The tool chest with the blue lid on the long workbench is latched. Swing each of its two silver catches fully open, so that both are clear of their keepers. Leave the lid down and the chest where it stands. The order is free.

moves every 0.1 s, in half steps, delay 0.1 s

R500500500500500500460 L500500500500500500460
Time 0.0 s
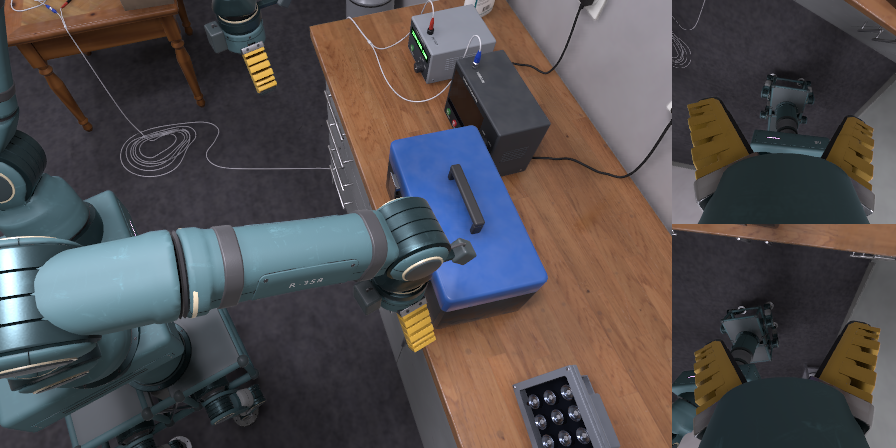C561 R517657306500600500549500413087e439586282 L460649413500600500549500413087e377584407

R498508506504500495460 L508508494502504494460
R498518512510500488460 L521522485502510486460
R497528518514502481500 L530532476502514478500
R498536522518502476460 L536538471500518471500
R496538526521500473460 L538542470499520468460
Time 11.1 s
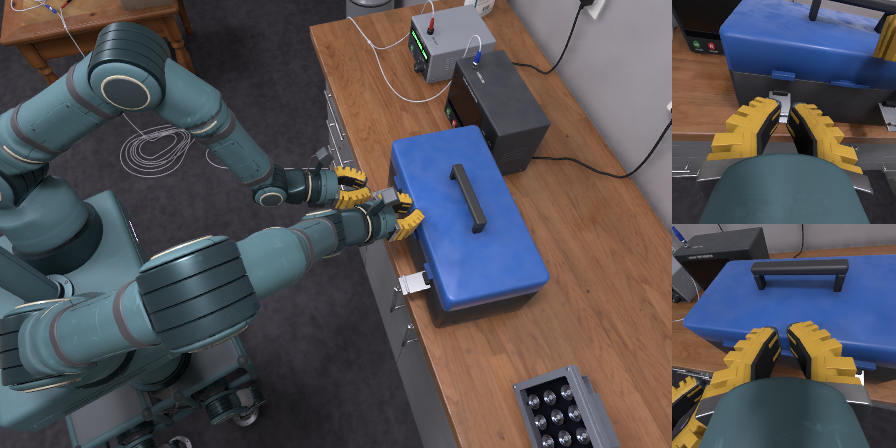C561 R527692360580542543547500412033e464606291 L508706387593533513514500401033e426614379

R441526432496504507540 L466482496498510506540
R446530438496502505540 L468486497498508506540
R455532449496502505540 L471490498498506506540
R474522469499502504537 L482496499499504504537
hold
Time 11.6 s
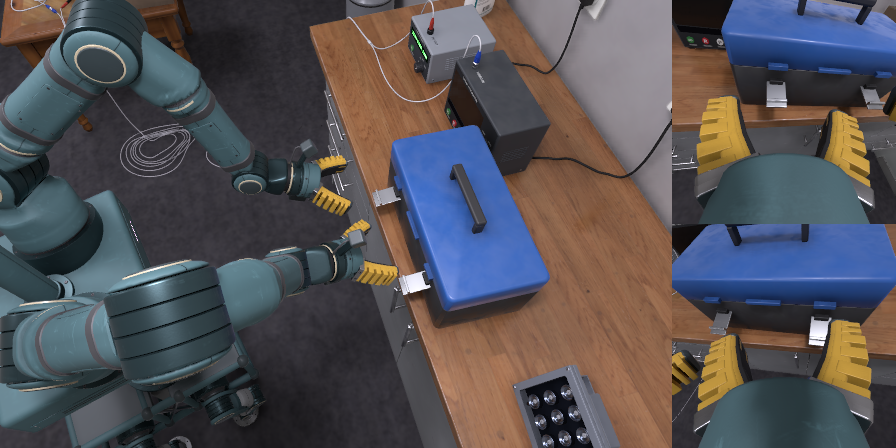C561 R515698345579547540545500411084e461603284 L500703386593537507507500400084e421608383

hold
hold
R500500500 L500500500
hold
hold
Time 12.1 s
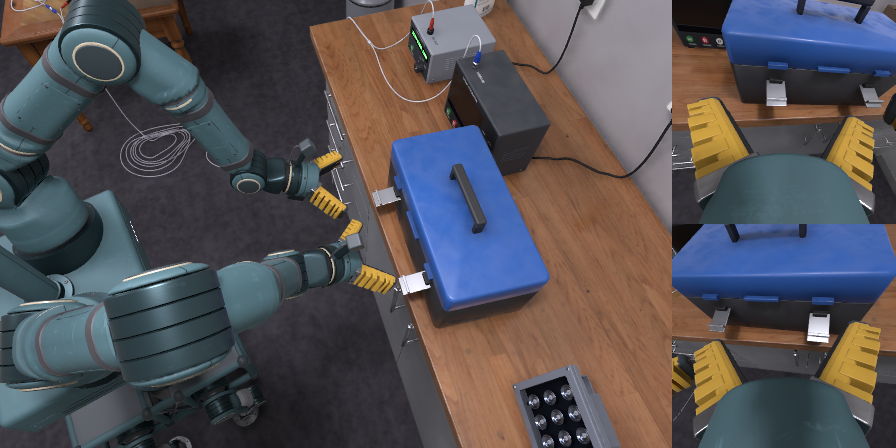C561 R514699345579547540545500411087e461604284 L500703386592538506507500400087e420607383

hold
hold
hold
hold
hold
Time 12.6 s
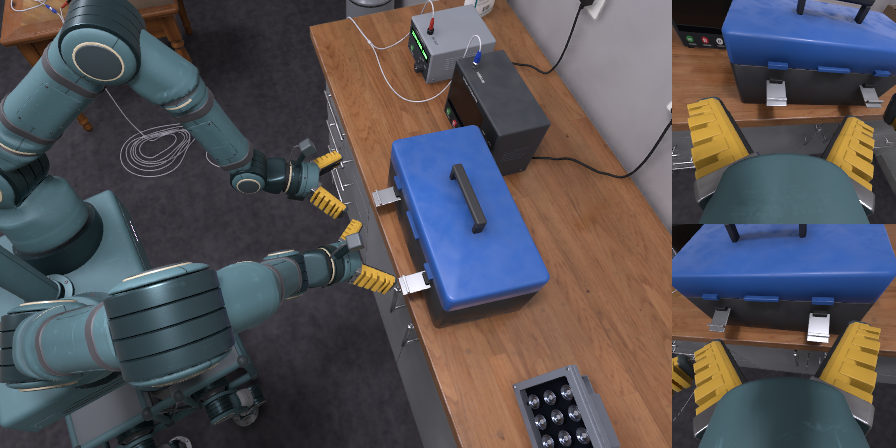C561 R514699345579547540545500411087e461604284 L500703386592538506507500400087e420607383

done
